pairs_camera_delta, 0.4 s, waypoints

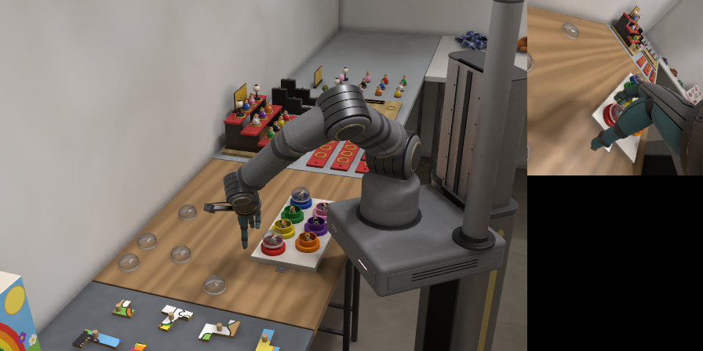R -34 144 1530, 3 88 47, 23 -46 86, 77, tips 13 -6 105, 18 84 105, 4 83 105. Base. Camera 936, -3 -88 -46

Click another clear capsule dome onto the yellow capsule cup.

position x=-76 y=+50 z=-56 rotation rx=-0.2 ry=-4.9 rz=-2.6 grip=+1 thumb thumb_x=+0 thumb_y=+0 thumb_z=+0 index index_x=+0 index_y=-1 index_z=+0 middle middle_x=+0 middle_y=+0 middle_z=+0 | base forward=+0 left=+0 turn_left=+0.0
